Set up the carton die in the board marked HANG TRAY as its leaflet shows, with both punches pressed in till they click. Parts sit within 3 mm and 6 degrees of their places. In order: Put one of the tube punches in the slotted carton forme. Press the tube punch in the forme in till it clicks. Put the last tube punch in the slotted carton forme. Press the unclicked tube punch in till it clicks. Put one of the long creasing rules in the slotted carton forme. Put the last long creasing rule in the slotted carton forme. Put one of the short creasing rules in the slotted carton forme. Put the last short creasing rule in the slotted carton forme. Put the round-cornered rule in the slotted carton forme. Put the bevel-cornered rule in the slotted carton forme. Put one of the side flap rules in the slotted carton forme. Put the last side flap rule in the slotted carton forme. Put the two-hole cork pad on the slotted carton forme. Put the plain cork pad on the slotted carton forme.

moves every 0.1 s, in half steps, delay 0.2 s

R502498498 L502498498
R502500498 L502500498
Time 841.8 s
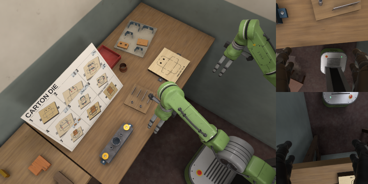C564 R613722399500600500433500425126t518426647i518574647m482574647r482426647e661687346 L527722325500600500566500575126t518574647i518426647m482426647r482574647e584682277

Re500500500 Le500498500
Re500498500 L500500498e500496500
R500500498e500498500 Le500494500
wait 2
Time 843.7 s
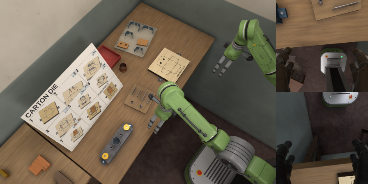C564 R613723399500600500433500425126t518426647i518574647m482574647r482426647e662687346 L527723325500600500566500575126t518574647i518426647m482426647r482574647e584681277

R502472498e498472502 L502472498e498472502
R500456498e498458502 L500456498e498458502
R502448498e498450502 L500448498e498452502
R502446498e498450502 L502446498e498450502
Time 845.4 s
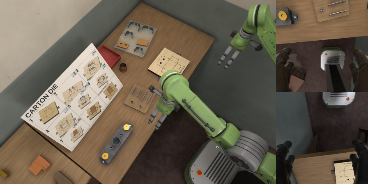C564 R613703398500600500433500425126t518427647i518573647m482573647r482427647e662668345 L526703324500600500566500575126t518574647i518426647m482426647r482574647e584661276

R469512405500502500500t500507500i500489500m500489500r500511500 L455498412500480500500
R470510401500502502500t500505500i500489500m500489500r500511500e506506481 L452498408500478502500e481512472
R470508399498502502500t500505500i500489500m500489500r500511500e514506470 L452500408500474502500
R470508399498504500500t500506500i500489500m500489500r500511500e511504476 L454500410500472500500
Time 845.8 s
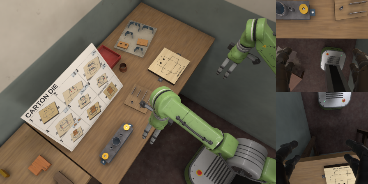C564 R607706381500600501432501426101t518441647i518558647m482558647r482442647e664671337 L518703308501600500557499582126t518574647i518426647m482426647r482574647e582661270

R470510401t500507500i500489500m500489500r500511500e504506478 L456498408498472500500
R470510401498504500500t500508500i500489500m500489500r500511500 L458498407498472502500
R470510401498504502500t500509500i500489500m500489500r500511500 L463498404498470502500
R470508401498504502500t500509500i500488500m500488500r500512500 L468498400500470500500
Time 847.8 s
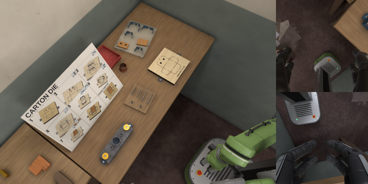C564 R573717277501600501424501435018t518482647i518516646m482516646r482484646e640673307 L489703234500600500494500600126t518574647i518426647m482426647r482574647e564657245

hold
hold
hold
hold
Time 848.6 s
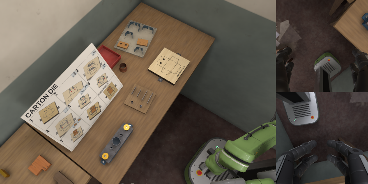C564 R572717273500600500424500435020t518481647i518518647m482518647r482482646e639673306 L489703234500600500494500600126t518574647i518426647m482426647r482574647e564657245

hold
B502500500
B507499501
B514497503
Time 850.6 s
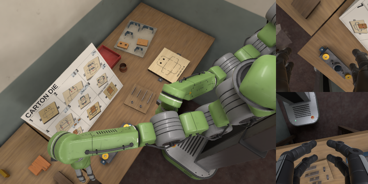C564 R525717324500600500430500428020t518481647i518518647m482518647r482482646e591673361 L447703278500600500485500599126t518574647i518426647m482426647r482574647e522657294

B537492507
R504498499 B530493505
B524495504
B517497503
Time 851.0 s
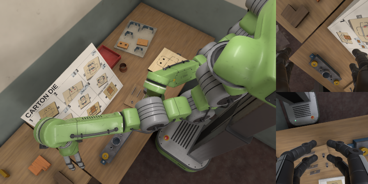C564 R513717335500600500432500427020t518481647i518518647m482518647r482482646e578673375 L436703288500600500483500598126t518574647i518426647m482426647r482574647e511657306

B510498502
hold
hold
hold
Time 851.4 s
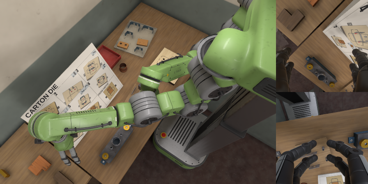C564 R509717339500600500432500426020t518481647i518518647m482518647r482482646e572673380 L432703291500600500482500598126t518574647i518426647m482426647r482574647e505657311

hold
hold
R495516507
R490534510
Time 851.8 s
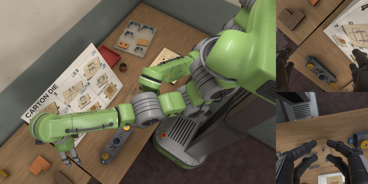C564 R510717339500600500432500426020t518481647i518518647m482518647r482482646e572673380 L433703290500600500482500598126t518574647i518426647m482426647r482574647e505657311

R486546512
R486550512
R488544510
R492534509
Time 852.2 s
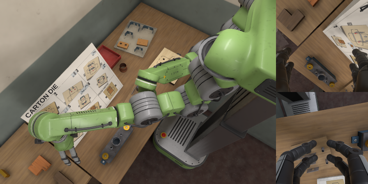C564 R506725341501600500432501426020t518482647i518518647m482518647r482482646e571676381 L432703291500600500482500598126t518574647i518426647m482426647r482574647e505657311

R495518505
hold
hold
hold
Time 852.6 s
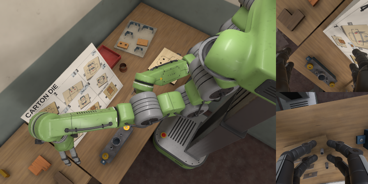C564 R504732342501600500432501426020t518482647i518518647m482518647r482482646e570680382 L432703291500600500482500598126t518574647i518426647m482426647r482574647e505657311

hold
R504498501
R506498501
hold
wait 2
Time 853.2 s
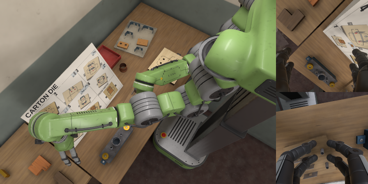C564 R505732342500600500432500426020t518482647i518518647m482518647r482482646e570680382 L432703291500600500482500598126t518574647i518426647m482426647r482574647e505657311

R502512500500498500500
R502526498
R504526499
R504516501
R504508503498500502500
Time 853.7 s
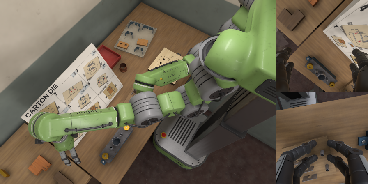C564 R504734342500600500433501426020t518482647i518518647m482518647r482482646e570681382 L432703291500600500482500598126t518574647i518426647m482426647r482574647e505657311

hold
R504498501
hold
Rt500504499i500497500m500497500r500503500
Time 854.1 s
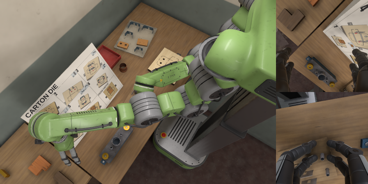C564 R505737342500600499433500426020t518482647i518518647m482518647r482482646e571683382 L432703291500600500482500598126t518574647i518426647m482426647r482574647e505657311

Rt500506499i500495500m500495500r500505500
Rt500506500
Rt500505500i500495500m500495500r500505500
Rt500504500i500495500m500495500r500505500
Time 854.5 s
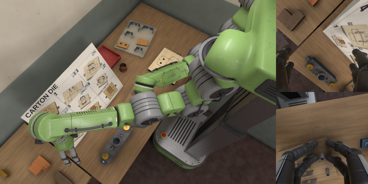C564 R505737342500600499433500426013t518486646i518515647m482515647r482485647e571682382 L432703291500600500482500598126t518574647i518426647m482426647r482574647e505657311

Rt500505500i500495500m500495500r500505500
Rt500505500i500495500m500499500r500501500
Rt500505500i500495500m500500499r500500499
R502498500t500501500i500499500m500497499r500503499
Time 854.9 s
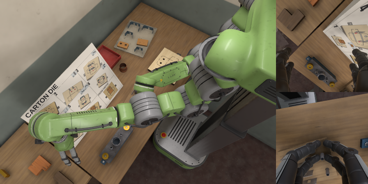C564 R505737342500600499433500426002t518492647i518510647m482512647r482489647e571682382 L432703291500600500482500598126t518574647i518426647m482426647r482574647e505657311

R502486500t500503498i500494497m500491497r500509497
R504472501t500508496i500488494m500485494r500515494
R505460505t500512493i500482490m500479490r500521490
R510454514t500506497i500491496m500488495r500512495
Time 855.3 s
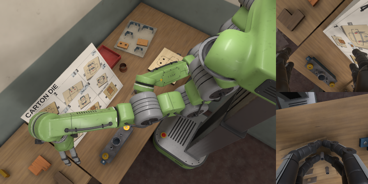C564 R505735342500600499433499426000t518494646i518507646m482511647r482489647e571682382 L432703291500600500482500598126t518574647i518426647m482426647r482574647e505657311

R519456538t500500499i500498499m500494498r500506498
R533464565
R541480585i500498499
R547494596i500498499
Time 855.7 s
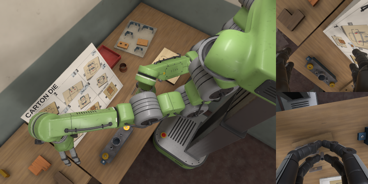C564 R506727346500600499433499426000t518494646i518506646m482511647r482490647e573680384 L432703291500600500482500598126t518574647i518426647m482426647r482574647e505657311

R549500599
R547500598
R547500596
R547500596
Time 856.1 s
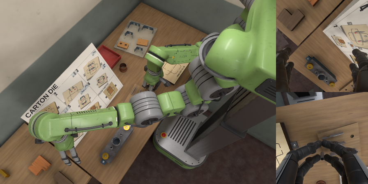C564 R517724369499600499433498426000t518493646i518507646m482511647r482489647e585682395 L433703291500600500482500598126t518574647i518426647m482426647r482574647e505657311

R547502598504500499500
R549502599
R549502601t500503500i500497499
R547504596e551486509 Le498502500
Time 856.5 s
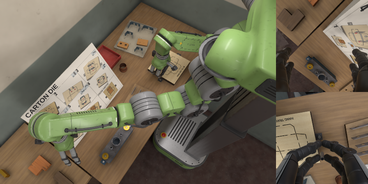C564 R525724387499600499433499426000t518493646i518507646m482511647r482489647e598682403 L432703291500600500482500598126t518574647i518426647m482426647r482574647e505657311

R543514587e542496504
R537526574t500502499
R525536549
R513536527
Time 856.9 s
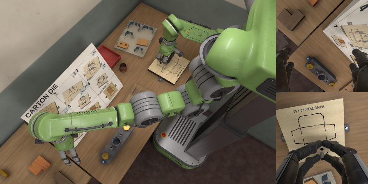C564 R536726409499600499433499426000t518494646i518507646m482511647r482489647e610681405 L433703291500600500482500598126t518574647i518426647m482426647r482574647e505658311

R506522509
R504506503
hold
R504500501
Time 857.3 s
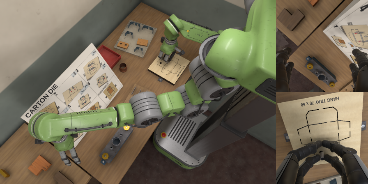C564 R538732414500600500433500426000t518494646i518507646m482511647r482489647e613684405 L432703291500600500482500598126t518574647i518426647m482426647r482574647e505658311

hold
R504504503
R503508505
R503510505500502500500
R504510503
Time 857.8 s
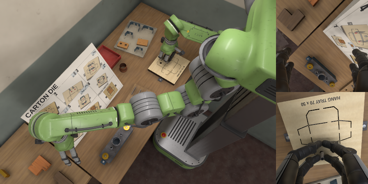C564 R538733415500600500433500426000t518494646i518507646m482511647r482489647e613685405 L432703291500600500482500598126t518574647i518426647m482426647r482574647e505658311

R504510501
R502510500
hold
hold
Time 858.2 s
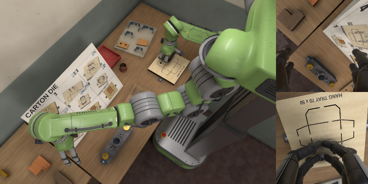C564 R538735415500600500432500426000t518494646i518507646m482511647r482489647e613686405 L432703291500600500482500598126t518574647i518426647m482426647r482574647e505658311

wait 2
Rt500499499i500499499m500496498r500504498
Rt500494500i500504500m500501499r500499499
Rt500492501i500508501m500504500r500496500
Rt500493501m500504500r500496500
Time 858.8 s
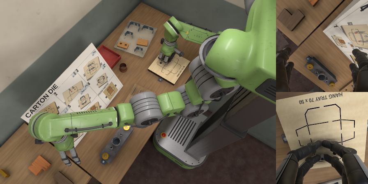C564 R538735415500600500432500426000t518493646i518507646m482511647r482489647e613686405 L432703291500600500482500598126t518574647i518426647m482426647r482574647e505658311

Rm500504500r500496500
Ri500503500
Rm500501500r500499500
R504498501i500502500
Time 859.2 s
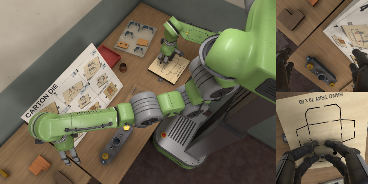C564 R538735415500600500432500426012t518485647i518514647m482515647r482485647e613686405 L432703291500600500482500598126t518574647i518426647m482426647r482574647e505658311

R504488499i500501500
R504480499
R504486499
hold
hold
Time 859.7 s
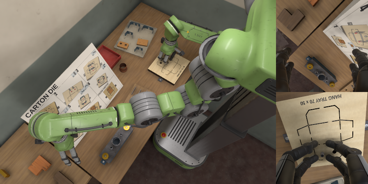C564 R538733415500600500432500426015t518485647i518516647m482516647r482484647e613685405 L432703291500600500482500598126t518574647i518426647m482426647r482574647e505658311

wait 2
Rt500503500i500497500m500497500r500503500
R502500500t500505500i500495500m500495500r500505500
Rt500505500m500495500r500505500
Rt500505500i500495500m500495500r500505500
R502502500t500505500i500495500m500495500r500505500
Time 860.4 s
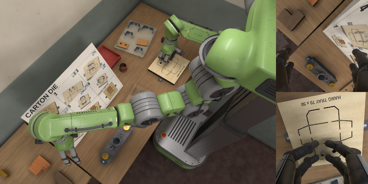C564 R538733415500600500432500426010t518487647i518514647m482514647r482486647e613685405 L432703291500600500482500598126t518574647i518426647m482426647r482574647e505658311

R502506500t500505500i500495500m500495500r500505500
R502510500t500504500i500495500m500495500r500505500
R504512501t500504498i500494498m500495498r500506498
R504514501498500500500t500506497i500491496m500492496r500509496
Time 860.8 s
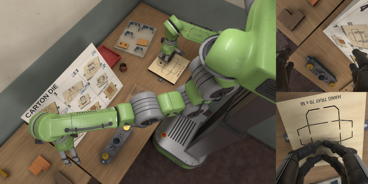C564 R538733415500600500432500426000t518494647i518508647m482508647r482492647e613685405 L432703291500600500482500598126t518574647i518426647m482426647r482574647e505658311

R504518501t500503498i500495497m500495498r500505498
R504518501r500505498
R504516501
hold
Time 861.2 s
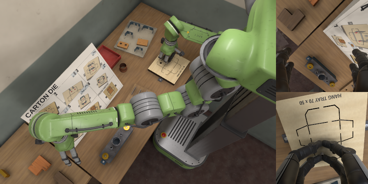C564 R538734415499600500432500426000t518495647i518507647m482507646r482492646e613686405 L433703291500600500482500598126t518574647i518426647m482426647r482574647e505658311

Ri500496498
R504512501m500496499 L502498502
R504500501t500499499i500500499m500500499r500502500
R502484500t500492500i500506500m500506501r500495501
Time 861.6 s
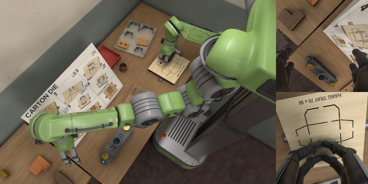C564 R538734415499600500432500427000t518494646i518507646m482507646r482492646e614686405 L433703291500600500482500598126t518574647i518426647m482426647r482574647e505658311

R496472491t500488500i500511500m500511500r500491500
R488466475t500489501i500510501m500510501r500490501
R474476453500502500500t500495500
R459486435500506500500r500497500
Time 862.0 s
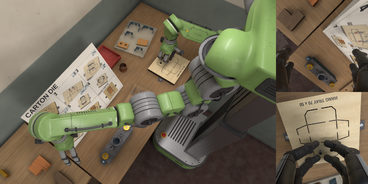C564 R537731413500600500432500426013t518485646i518514646m482513646r482487646e612685405 L432703291500600500482500598126t518574647i518426647m482426647r482574647e505658311

R449494423500508500500
R446498417500510502500
R444500416498510502500e436502484
R446500417498510502500e435496478
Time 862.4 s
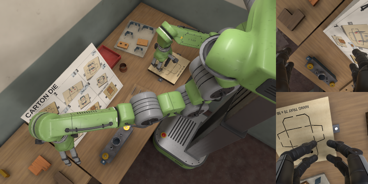C564 R527728398500600501429501430019t518483646i518518647m482517647r482482646e603684405 L433703291500600500482500598126t518574647i518426647m482426647r482574647e505658311

R447498415498512502500
R447496415498512502500
R446498417498512502500
R444498416500510502500
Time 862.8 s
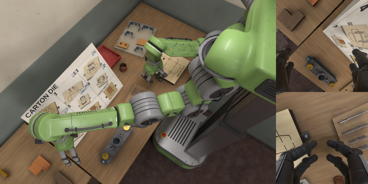C564 R515728380501600500423501436019t518483646i518518647m482517647r482482646e589684400 L432703291500600500482500598126t518574647i518426647m482426647r482574647e505658311

R444498416499510504500
R446498417497510504500
R451502424498508502500
R457504435498506502500
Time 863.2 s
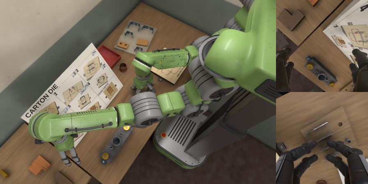C564 R502728361500600501418501442019t518483646i518518647m482517647r482482646e574682391 L432703291500600500482500598126t518574647i518426647m482426647r482574647e505658311

R468512451
R481518470497502504500
R492514486
hold
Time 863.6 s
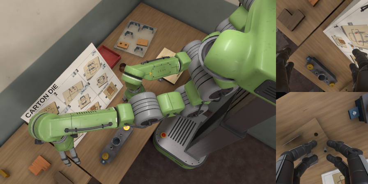C564 R493730348501600500416501445019t518483646i518518647m482517647r482482646e562679382 L432703291500600500482500598126t518574647i518426647m482426647r482574647e505658311

hold
hold
hold
hold
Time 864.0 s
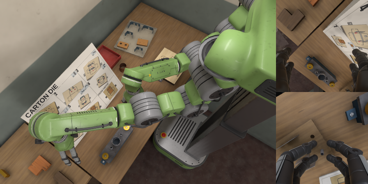C564 R493732347500600500416500446019t518483646i518518647m482517647r482482646e562679381 L433703291500600500482500598126t518574647i518426647m482426647r482574647e505658311

R502498502
R502498502
hold
hold
R504514501
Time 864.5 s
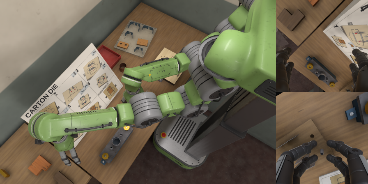C564 R492732347500600500416499446019t518483646i518518647m482517647r482482646e562679382 L432703291500600500482500598126t518574647i518426647m482426647r482574647e505658311

R504528501
R502526500
R502516498500500500500
R504508501
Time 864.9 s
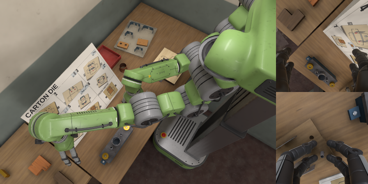C564 R493735347500600500416500446019t518483646i518518647m482517647r482482646e562681382 L432703291500600500482500598126t518574647i518426647m482426647r482574647e505658311

hold
hold
hold
Rt500502500i500497500m500497500r500502500
Rt500504500i500494500m500495500r500504500
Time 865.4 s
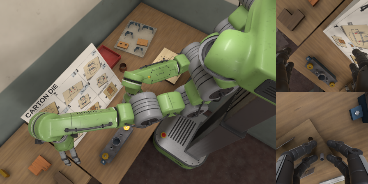C564 R493737347500600500416500446019t518483646i518518647m482517647r482482646e562681382 L432703291500600500482500598126t518574647i518426647m482426647r482574647e505658311

Rt500504500r500504500
Rt500504500i500494500m500495500r500504500
Rt500504500i500494500m500495500r500504500
Rt500504500i500494500m500495500r500504500
Rt500504500i500494500m500499500r500502500
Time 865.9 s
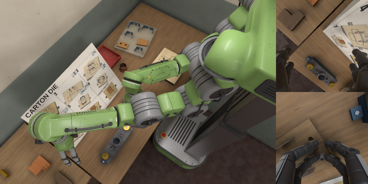C564 R493737347500600500416500446009t518487646i518512647m482513647r482486646e562681382 L432703291500600500482500598126t518574647i518426647m482426647r482574647e505658311

Rt500504501i500495500r500499500
R502496500t500504500
R502486500t500501500i500498499m500497499r500502499
R504474501t500504498i500492496m500492497r500509497
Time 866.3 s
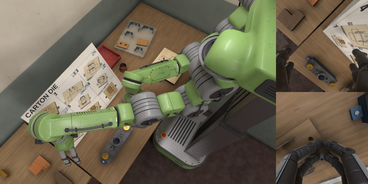C564 R493737347500600500416500446000t518492647i518506647m482511647r482487647e562681382 L432703291500600500482500598126t518574647i518426647m482426647r482574647e505658311

R505462505t500503498i500493497m500493498r500507498
R510456512i500494497m500494498
R523456531
R537462552
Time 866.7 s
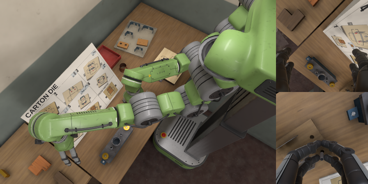C564 R493732347500600500416499446000t518493647i518505647m482510647r482488647e562680382 L432703291500600500482500598126t518574647i518426647m482426647r482574647e505658311

R548478570r500506498
R556492582
R560500584
R558500584
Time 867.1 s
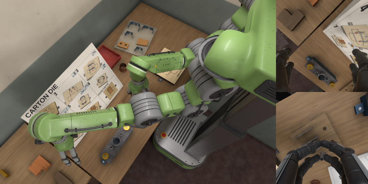C564 R499724357499600499416499446000t518492646i518505647m482510647r482488647e569681388 L432703291500600500482500598126t518574647i518426647m482426647r482574647e505658311

R558500584t500502499i500495498
R558502584
R558502584
R557500586
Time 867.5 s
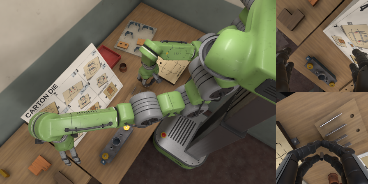C564 R511724376499600499416499446000t518492647i518505647m482510647r482488647e583684397 L433703291500600500482500598126t518574647i518426647m482426647r482574647e505658311

R559502586
R558506584i500496498
R550516572
R540528558
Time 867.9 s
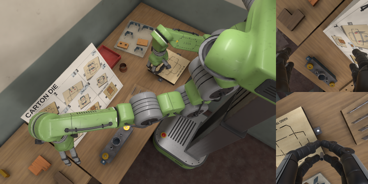C564 R524724394499600499416499446000t518492647i518505647m482510647r482488647e597685404 L432703291500600500482500598126t518574647i518426647m482426647r482574647e505658311

R528536538
R516534521
R507520507
R504506503
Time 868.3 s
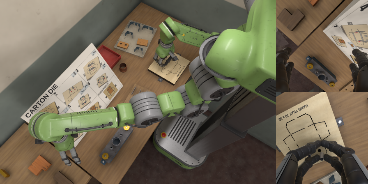C564 R532729406500600499416499446000t518492646i518505647m482510647r482488647e606688405 L433703291500600500482500598126t518574647i518426647m482426647r482574647e505658311

hold
R504500501
hold
R502504500
R502508500
